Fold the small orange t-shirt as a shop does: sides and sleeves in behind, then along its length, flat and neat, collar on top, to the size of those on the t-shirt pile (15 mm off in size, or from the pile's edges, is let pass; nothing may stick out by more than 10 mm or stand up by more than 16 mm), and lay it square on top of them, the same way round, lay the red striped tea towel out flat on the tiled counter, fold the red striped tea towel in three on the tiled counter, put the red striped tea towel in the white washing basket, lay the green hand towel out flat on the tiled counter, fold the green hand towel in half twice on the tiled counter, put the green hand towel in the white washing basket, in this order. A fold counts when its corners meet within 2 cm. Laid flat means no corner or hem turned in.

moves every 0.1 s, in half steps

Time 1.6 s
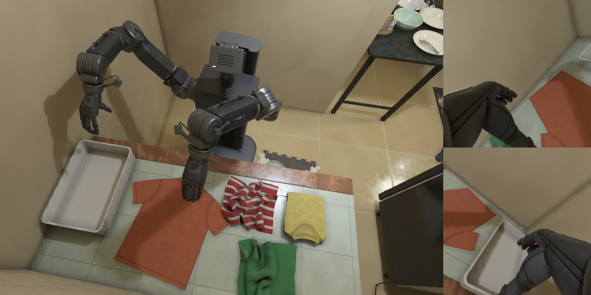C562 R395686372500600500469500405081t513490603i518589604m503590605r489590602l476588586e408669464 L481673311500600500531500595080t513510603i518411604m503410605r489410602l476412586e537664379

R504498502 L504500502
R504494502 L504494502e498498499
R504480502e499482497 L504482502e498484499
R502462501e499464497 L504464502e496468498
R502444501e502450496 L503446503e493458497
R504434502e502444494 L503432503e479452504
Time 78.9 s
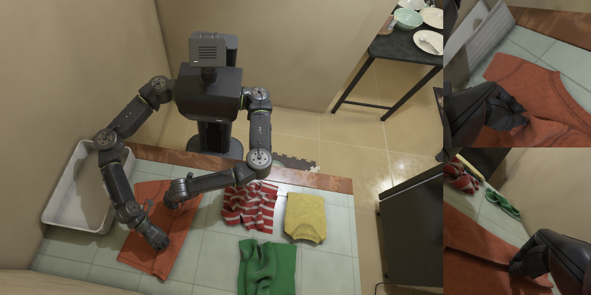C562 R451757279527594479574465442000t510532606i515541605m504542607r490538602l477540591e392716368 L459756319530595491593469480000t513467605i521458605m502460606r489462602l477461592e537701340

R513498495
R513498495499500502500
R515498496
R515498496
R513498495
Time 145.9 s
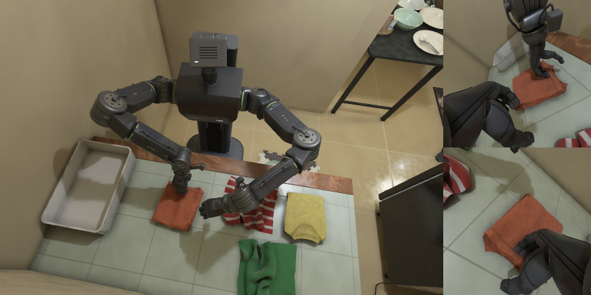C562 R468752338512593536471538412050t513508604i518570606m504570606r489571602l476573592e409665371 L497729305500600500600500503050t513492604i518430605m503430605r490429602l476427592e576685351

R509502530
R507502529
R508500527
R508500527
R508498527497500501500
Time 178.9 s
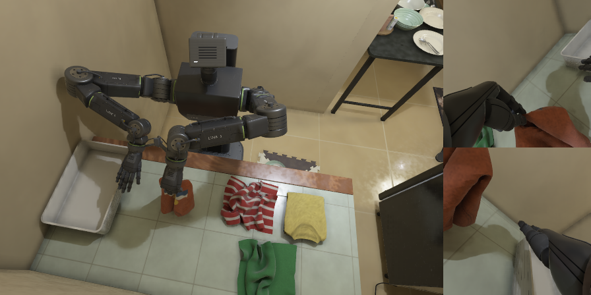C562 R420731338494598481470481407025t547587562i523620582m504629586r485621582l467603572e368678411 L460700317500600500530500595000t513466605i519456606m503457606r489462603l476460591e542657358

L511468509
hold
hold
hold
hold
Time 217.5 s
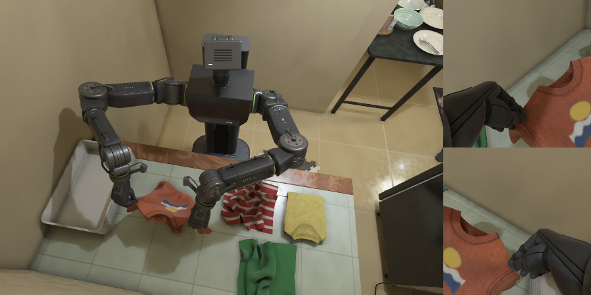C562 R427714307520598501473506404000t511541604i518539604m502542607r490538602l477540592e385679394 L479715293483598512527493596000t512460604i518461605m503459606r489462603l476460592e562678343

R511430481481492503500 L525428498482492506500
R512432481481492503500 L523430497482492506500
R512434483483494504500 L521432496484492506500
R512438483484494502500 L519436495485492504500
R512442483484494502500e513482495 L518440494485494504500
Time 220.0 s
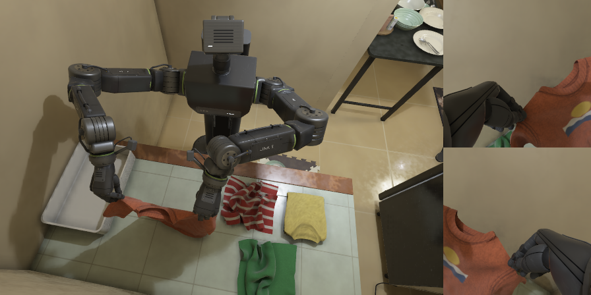C562 R430671300518597483482486403000t511541604i518539604m502542607r490538602l477540592e389654393 L486671289477597490518514597000t512460604i518461605m503459606r489462603l476460592e567650349

R502444501e502446496 L503446503e499448497
R502442501e502444496 L503444503e498446499
R504444502e502446496 L504444502e499448497
R503450503e501448498 L504448502e499448497
R503460503e498452499 L501460503e502454496
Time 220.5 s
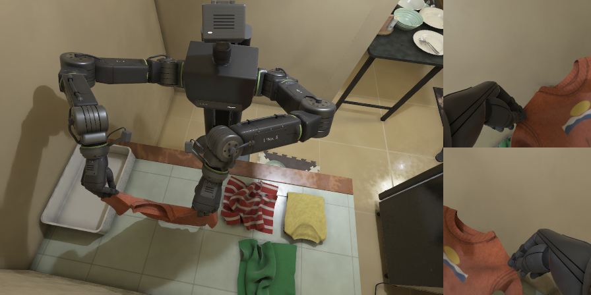C562 R430660299518597483482486403000t511541604i518539604m502542607r490538602l477540592e389642393 L486660289477597490518514597000t512460604i518461605m503459606r489462603l476460592e567638349

R501474503 L501474503e501470498
hold
hold
hold
hold
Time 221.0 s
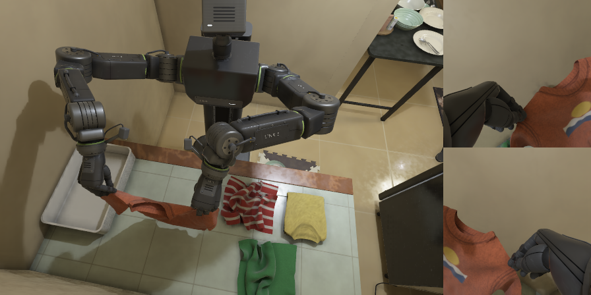C562 R430657299518597483482486403000t511541604i518539604m502542607r490538602l477540592e389639393 L486657289477597490518514597000t512460604i518461605m503459606r489462603l476460592e568634349

L503498503
hold
R503498503
B493501499
B479502498
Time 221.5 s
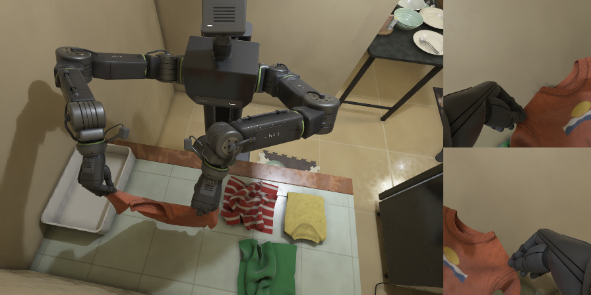C562 R430657300518597483482486403000t511541604i518539604m502542607r490538602l477540592e389638394 L486657289477597490518514597000t512460604i518461605m503459606r489462603l476460592e568634349

B463503497
B453504496
B451504495
B456504495
B468503497
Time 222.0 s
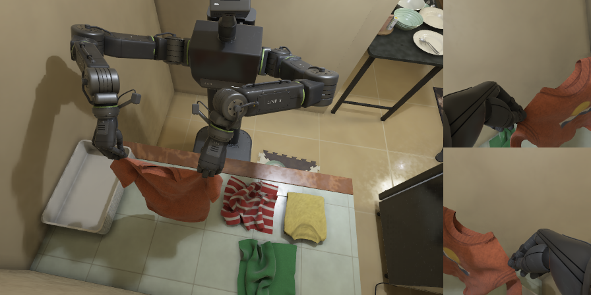C562 R433655327517597482481485403000t511541604i518539604m502542607r490538602l477540592e393638419 L489655316477597490519515597000t512460604i518461605m503459606r489462603l476460592e571634371

B484501499
hold
hold
hold
hold
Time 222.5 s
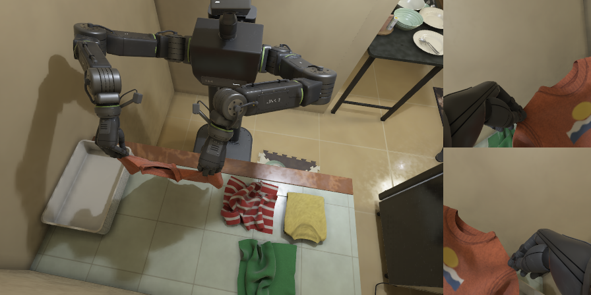C562 R433657327517597483480487403000t511541604i518539604m502542607r490538602l477540592e394639422 L488657316477597491520513597000t512460604i518461605m503459606r489462603l476460592e572634375

hold
hold
hold
hold
hold
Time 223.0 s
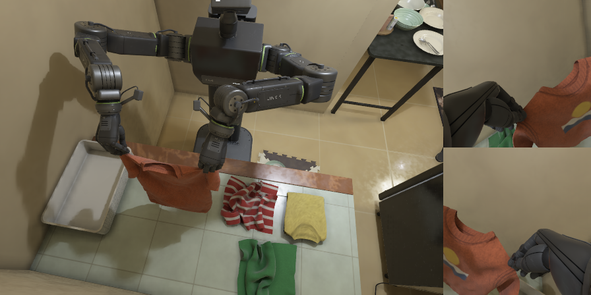C562 R433657328517597483480486403000t511541604i518539604m502542607r490538602l477540592e394639422 L489657317477597491520514597000t512460604i518461605m503459606r489462603l476460592e572634375

hold
hold
hold
hold
hold
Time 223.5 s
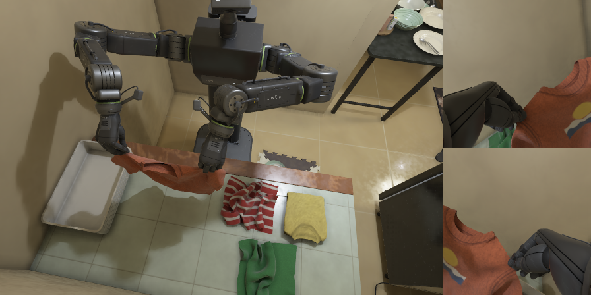C562 R433656328517597483480486403000t511541604i518539604m502542607r490538602l477540592e394639422 L489656317477597491520514597000t512460604i518461605m503459606r489462603l476460592e572634375

hold
L503498503
hold
hold
hold
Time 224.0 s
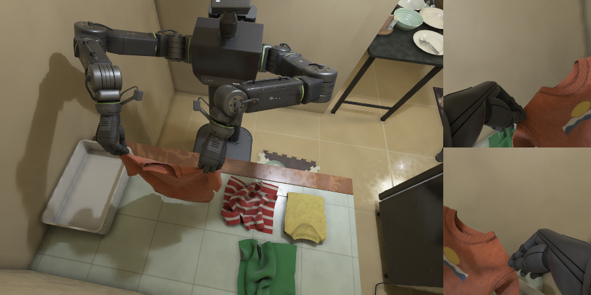C562 R433657328517597483480486403000t511541604i518539604m502542607r490538602l477540592e394639422 L489656317477597491520514597000t512460604i518461605m503459606r489462603l476460592e572634375

hold
hold
R503498503
hold
hold
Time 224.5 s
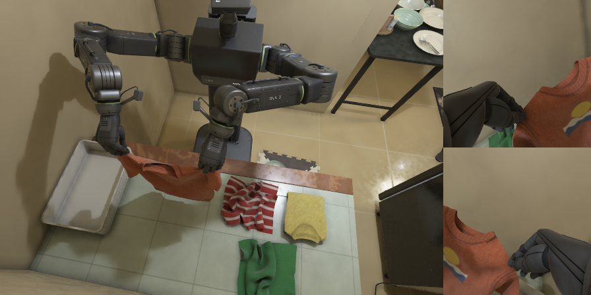C562 R433657328517597483480486403000t511541604i518539604m502542607r490538602l477540592e394639423 L489656317477597491520514597000t512460604i518461605m503459606r489462603l476460592e572634375

hold
hold
hold
hold
hold
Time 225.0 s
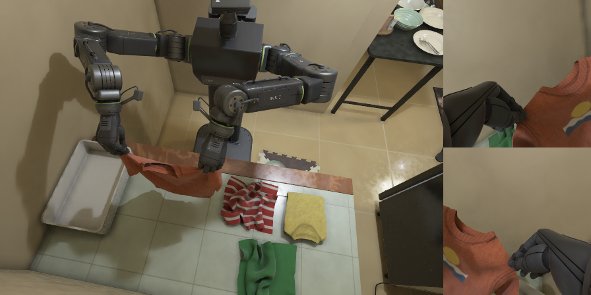C562 R433656328517597483480486403000t511542604i518539604m502542607r490538602l477540592e394639423 L489656317477597491520514597000t512460604i518461605m503459606r489462603l476460592e572634375

hold
hold
hold
hold
hold
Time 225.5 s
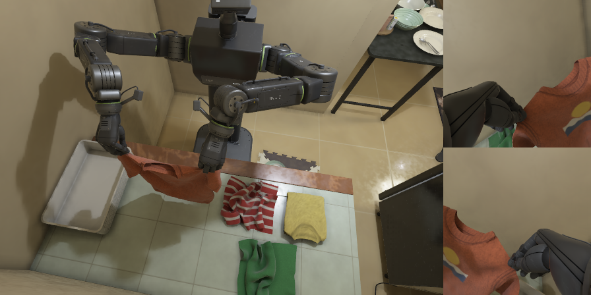C562 R433656328517597483480486403000t511542604i518539604m502542607r490538602l477540592e394639423 L489656317477597491520514597000t512460604i518461605m503459606r489462603l476460592e572634375

hold
hold
hold
hold
hold
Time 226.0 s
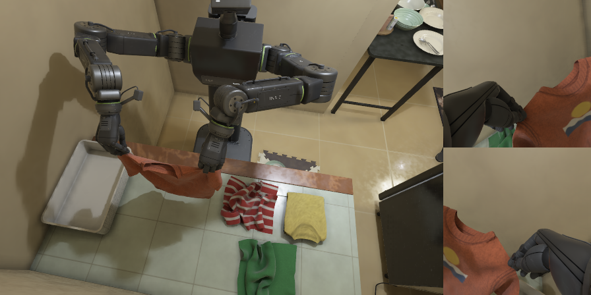C562 R433656328517597483480486403000t511542604i518539604m502542607r490538602l477540592e394639423 L489656317477597491520514597000t512460604i518461605m503459606r489462603l476460592e572634375

hold
hold
hold
hold
hold
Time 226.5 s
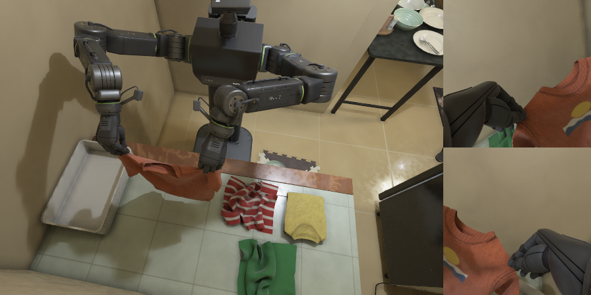C562 R433656328517597483480486403000t511542604i518539604m502542607r490538602l477540592e394639423 L489656317477597491520514597000t512460604i518461605m503459606r489462603l476460592e572634375

hold
hold
hold
R501498492497500501500 L501498492497500501500
R500498480 L502498481496500500500
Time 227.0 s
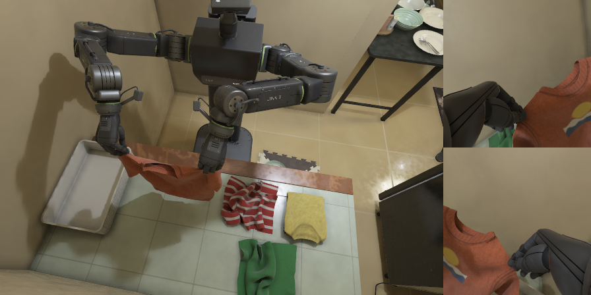C562 R433656328517597482481485403000t511542604i518539604m502542607r490538602l477540592e394639422 L489656317477597490520514597000t512460604i518461605m503459606r489462603l476460592e572634375

R498498469496500500500 L502500470496500500500
R498500464493500501500 L502500466495498502500
R499500462493498501500 L500500465493498501500
R499498462493498501500 L500498465493498501500
R498498464493500501500 L500498465493500501500
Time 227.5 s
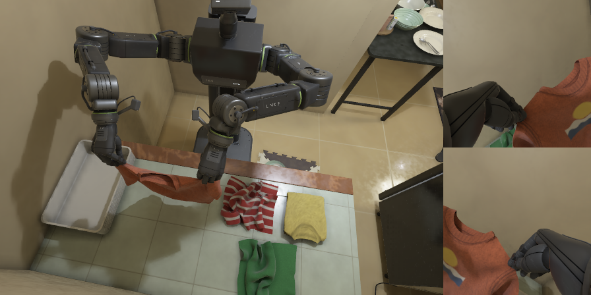C562 R432657319517596479482482403000t511542604i518539604m502542607r490538602l477540592e396639418 L488656309476596486519518597000t512460604i518461605m503459606r489462603l476460592e569636373

R499498462493500501500 L499498462493500501500
R497498462493500501500 L499500462490500502500
R498500460491500501500 L497500462490498502500
R498500460490500502500 L497500462490498502500
R496500459490500502500e520500474 L498500460
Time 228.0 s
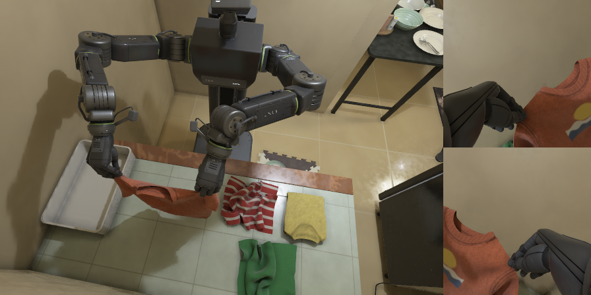C562 R431657310516595474482477405000t511542604i518539604m502542607r490538602l477540592e399640413 L487657300475595481518524595000t512460604i518461605m503459606r489462603l476460592e565638372

R497498457490498502500 L498500460493498501500
R497498457491498501500 L498500460490500502500
R497500457491500501500 L498500458490498502500
R495502456490500502500 L497502457488500502500e468514493
R494504454488500503500 L494504452488498502500e462514497
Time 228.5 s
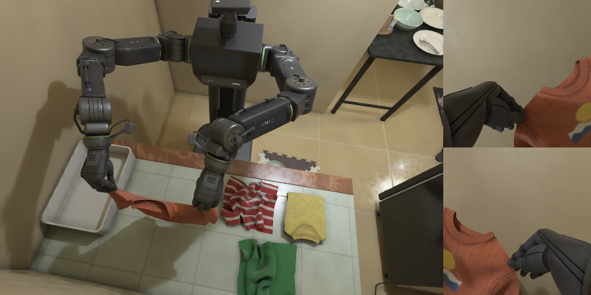C562 R430657301516594469483471406000t511542604i518539605m502542607r490538602l477540592e404641407 L486657291475594476517529594000t512460604i518461605m503459606r489462603l476460592e560641370

R493508451488500503500 L493506451488500503500
R492512447488500502500 L492512449488500503500
R492516447488500502500 L492516447488500503500
R492520447488500503500 L494520447486500503500
R493522451486502503500t505525486 L495524450486498503500
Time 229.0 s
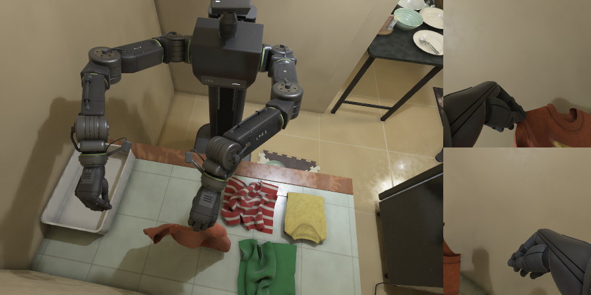C562 R428660289514591462484464408000t511543603i518539604m503540606r490538602l477540592e409645400 L484660279473591469517536592000t512460604i518461605m503459606r489462603l476460592e551646369

R494526458486502503500 L494526458486498503500
R496526468486500503500t502494501i500502501m501502499r500504500l500504500 L494528467487500501500
R498526480488500502500 L498526480488500502500
R499528491491500501500e501514492 L499528491490500502500
R501530498t501499500i500499500m500500499e500510496 L503530499
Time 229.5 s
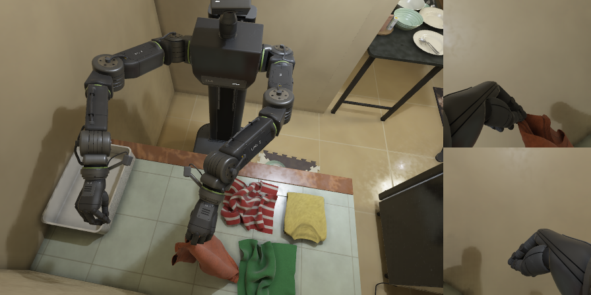C562 R426666282513588453484456412000t511541603i518541605m503542606r490542602l477543592e411649396 L482666271472588461516545588000t512460604i518461605m503459606r489462603l476460592e546652368

R504532502497500501500t501499500 L505532504
R505534504t500497500i501500500m499500500 L504534506
R504536506t500496500i501502500 L503536508
R503540512 L505540513502500501500
R506540522503500499500t500498500i501502500 L506542522503500499500e526506496
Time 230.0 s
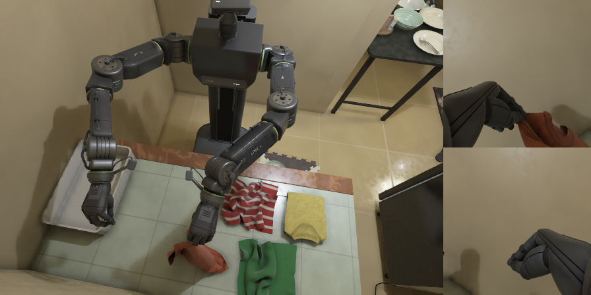C562 R426673282513587453484455412000t511540602i519540605m502541605r490542602l477543592e409651397 L483673272471587460516545588000t512460604i518461605m503459606r489462603l476460592e550654366

R508542536t500499500 L510544537504500500500e537498494
R512544549504500500500 L513544551504500500500
R513548560504500500500 L513548560504500500500
R514548563504500500500t499499500i501503501 L514550565505500498500
R514552565504498500500 L514554565505502498500
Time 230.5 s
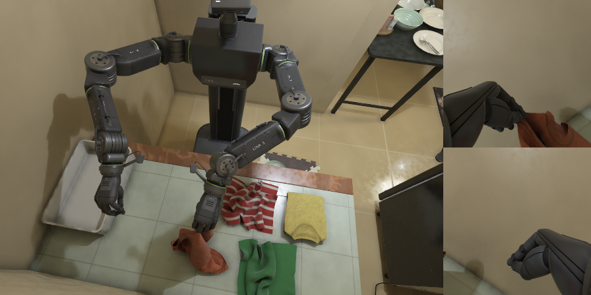C562 R428684293513588455484457411000t511540602i519539605m502541605r490542602l477543592e401653404 L485684282472588462516543589000t512460604i518461605m503459606r489462603l476460592e561654366

R514556563506496502500 L514556565503504497500
R514560565506496502500t499499500i501503501e469516532 L514558565504506495500
R515562567506494502500i502503501 L513560566
R514564569506494502500 L514562569504506495500e537518501
R516564570506494502500t498499500 L513564571504506495500e534518502
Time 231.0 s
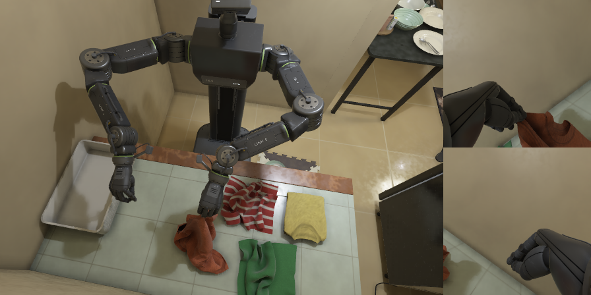C562 R431696305513590458487459410000t511540601i521540605m502541605r490542602l477543592e393657412 L487696294473590465519541589000t512460604i518461605m503459606r489462603l476460592e571657366

R516564570506496502500 L515564572e530518502
R516564570506496502500 L516566570504504495500
R514564569506494502500 L514564569504504495500
R513562566505494504500 L515564567504506495500
R514562565503494503500 L513562566504506495500
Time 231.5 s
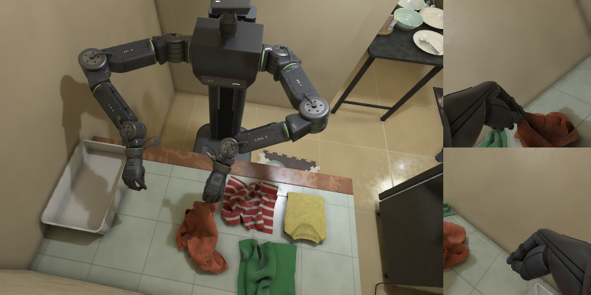C562 R433711320512591461491462408000t511540601i521541605m502541605r490542602l477543592e387664419 L490711310475591468524538589000t512460604i518461605m503459606r489462603l476460592e577662366

R514562565503494503500 L514562563503506497500
R514560563503494503500 L513560562502506496500e517530501
R513560560504492502500 L513560562502506496500e513528501
R512558559504492502500 L511560561502508496500e513528501
R512560559504494502500 L512560559502508496500e508530501
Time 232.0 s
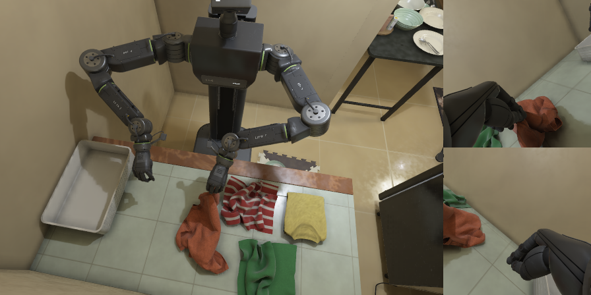C562 R436724333512592464496464407000t511540601i521541605m502541605r490542602l477543592e384670425 L492724323476592470529536588000t512460604i518461605m503459606r489462603l476460592e581668367

R512558559503494503500 L512558558502506496500
R512556558503494503500 L512556558502506496500
R513552556503494503500 L511552555502506496500
R511552555503494503500 L511550555502506496500
R512550553501494503500 L512550553502506496500
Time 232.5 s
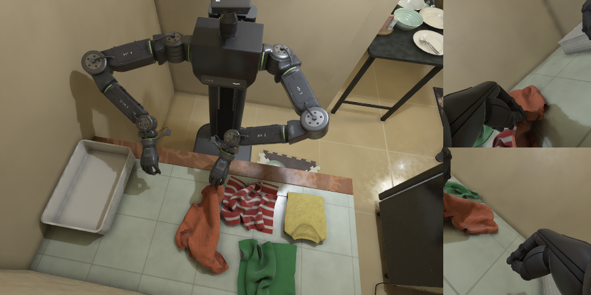C562 R438735344511593466501465406000t511540601i521541605m502541605r490542602l477543592e382676431 L494735334477593472534535587000t512460604i518461605m503459606r489462603l476460592e583675367

R512548553502494501500e496516515 L510548552e503530503
R510546552502496501500i500501501 L510546552501504498500e503532503
R510544552502496501500 L510544552e501528503
R511542550 L511544550501504498500
R512540549499498502500 L510540548
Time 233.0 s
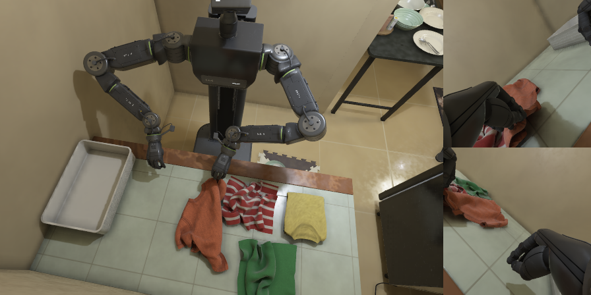C562 R440746356511594467504466406000t511540601i521542605m502541605r490542602l477543592e381680435 L496746345478594473537534586000t512460604i518461605m503459606r489462603l476460592e584682368

R511538546499498502500 L509538545
R509534541t498498500 L508534543498502499500
R508528538 L508530538
R507524535500498500500i499500500 L508526536500502500500
R506522531 L508522532e497516503
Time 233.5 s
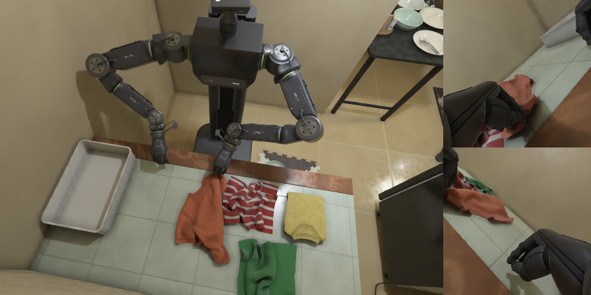C562 R441753364511594466505466406000t511540601i520542605m502541605r490542602l477543592e381683438 L498753353478594473538534586000t512460604i518461605m503459606r489462603l476460592e584689369

R507518529 L507518529
R506516527t498499500i500499500 L506516527
R507514525 L505514524
R506512522 L504512521
R506510518 L505510519
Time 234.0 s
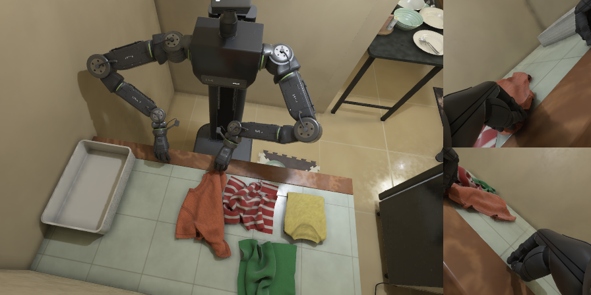C562 R442756369511593466506466406000t511540601i520542605m502541605r490542602l477543592e381685440 L498756358478594473538534586000t512459604i518461605m503459607r489462603l476460592e584692370

R503506512
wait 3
Ri499499500
hold
R502488496501496503500t498497501i500501500m500503501r500502500l499502500
R502472490505488504500t498488502i501508502m499510502r499508500l499507501
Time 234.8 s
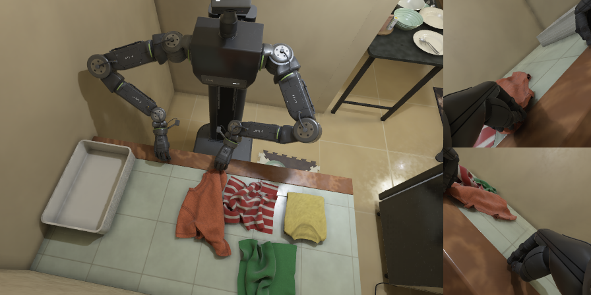C562 R442756369511594467506466406000t511539601i520542605m502541605r490543602l477544592e381685440 L499757359478594473538534586000t512459604i518461605m503459607r489462603l476460592e584693370

R506454481507482505500t497478502i501518502m499516502r499518501l499517501
R508442475508476506500t499477501i500519501m500517500r500514500
R512438468510472507500i500516500m501513499l500511499e499460487
R512440462513470506500t502494501i498507499r501506499l501507499e502456475
R514450456512466507500i498502499
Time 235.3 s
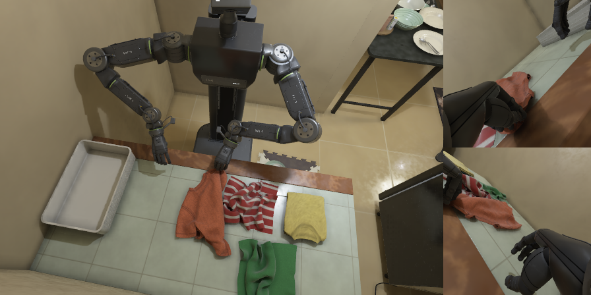C562 R444747365512596474521472406035t509515603i521563607m502561606r489559602l476561592e380678439 L499757359478594473538534586000t512459604i518461605m503459607r489462603l476460592e584693370

R517464451510466507500i498499499
R522478444508464508500t501501500e519464436
R524488439508462508500t501501500e527462422
R529494432507460509500e537462409
R536496426507460509500e551450396
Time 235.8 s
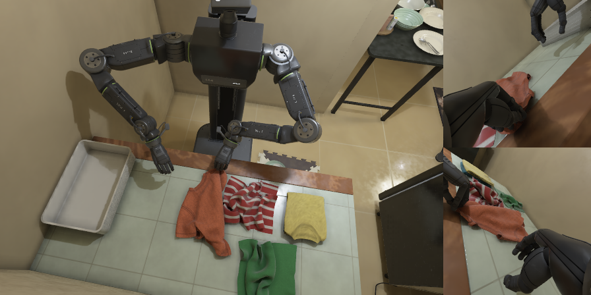C562 R448742352512598486550482415035t511515604i518563606m503563606r490563602l477565592e384670425 L499757359478594473538534586000t512459604i518461605m503459607r489462603l476460592e584693370

R537496424507462509500t501501500i499500499m501499499e568438388
R535494424504466511500e570448397
R532494425502468510500e555492421
R534496425502466510500e545538435
R537498429505464509500
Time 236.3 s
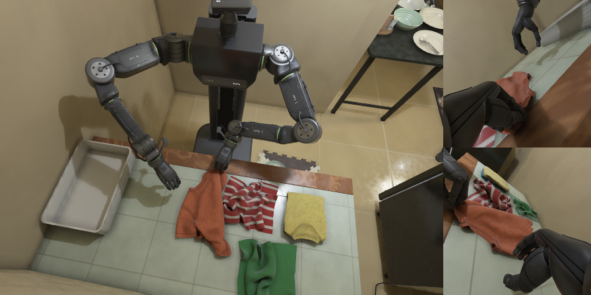C562 R455742335507600492571490430034t512516604i517563605m504562605r490563602l477565592e396664406 L499757359478594473538534586000t512459604i518461605m503459607r489462603l476460592e584693370

R538502431506464507500
R536510435505468504500
R535526439503472503500
R531540444502474505500
R528550449500478504500
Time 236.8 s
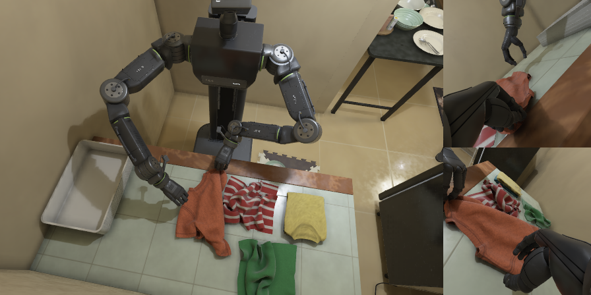C562 R462745321503600498586496449034t512516604i517563605m504562605r490563602l477565592e408677394 L499757359478594473538534586000t512459604i518461605m503459607r489462603l476460592e584693370

R523548457500482504500
R515534474
R507518488499494502500
R503506499
hold
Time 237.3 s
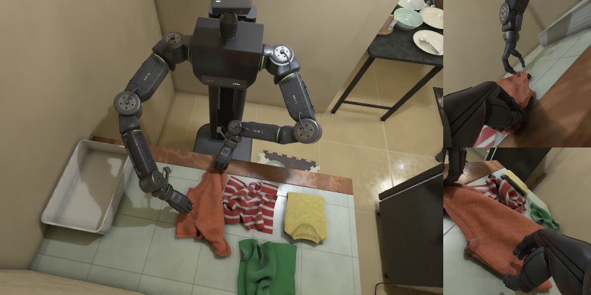C562 R465752315502600499590498456034t512516604i517563605m504562605r490563602l477565592e417684389 L499757359478594473538534586000t512459604i518461605m503459607r489462603l476460592e584693370

hold
hold
R501500503
R501506503
R501510503
R499512502
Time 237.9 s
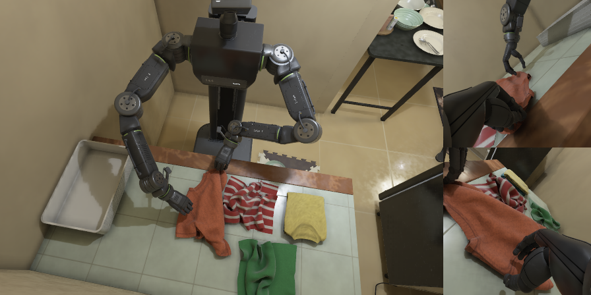C562 R465753315502600499590498456034t512516604i517563605m504562605r490563602l477565592e417685389 L499757359478594473538534586000t512459604i518461605m503459607r489462603l476460592e584693370

R499514502
R499514502
R501512503
R500512504
R500512504
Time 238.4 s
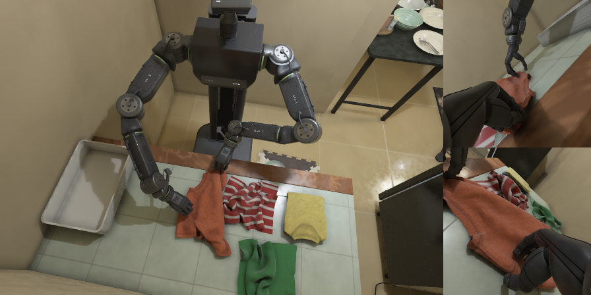C562 R465756315502600499590498456034t512516604i517563605m504562605r490563602l477565592e418687389 L499757359478594473538534586000t512459604i518461605m503459607r489462603l476460592e584693370

R500514504
R501514503e511506496
R501514503500502500500
R499510502
hold
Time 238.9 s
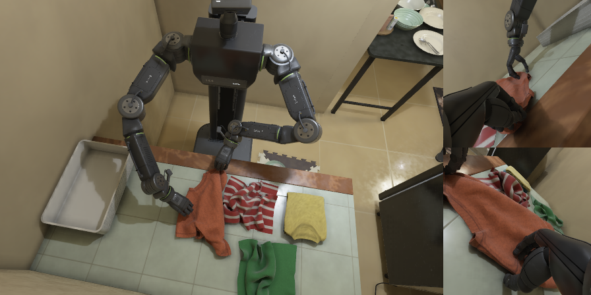C562 R465759315502600498590497456033t512516604i517562605m504562605r490563602l477565592e418688389 L499757359478594473538534586000t512459604i518461605m503459607r489462603l476460592e584693370

R501498503500500500500t501500501m500501501
Ri501500501
hold
hold
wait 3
R499500502t500505500i500495500m500496500r500496500l500496500
